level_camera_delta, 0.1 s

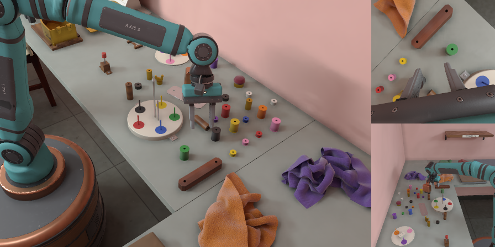R 68 716 756, 4 93 -37, -100 0 -10, 46. Base. Camera 817, 2 69 73, 100 -3 0

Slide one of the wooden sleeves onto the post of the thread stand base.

B500500500
